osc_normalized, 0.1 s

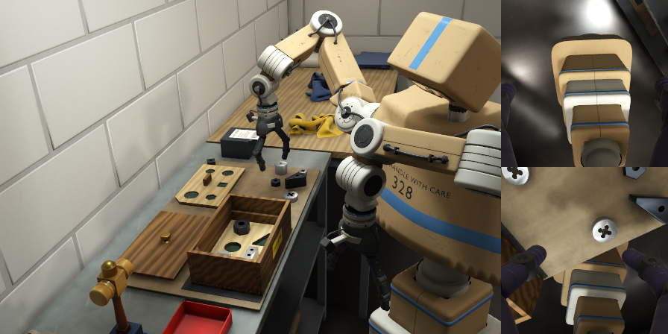R 153 -499 154, -5 4 -100, -99 -13 5, 71, tips 0 -44 146, 0 44 147. L 344 35 147, 0 0 -100, 0 -100 0, 126, tips 0 75 146, 0 -74 147. Camera 925 590 815, -48 -75 -45, -83 56 -6

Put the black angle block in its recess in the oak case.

[-0.137, -0.052, -0.020, -0.008, 0.001, -0.041, -0.13, 0.000, 0.000, 0.000, 0.000, 0.000, 0.000, 0.000, 0.000, 0.000, 0.000, 0.000, 0.000, -1.00, 0.000, 0.000, 0.000, 0.000, 0.000, 0.000]
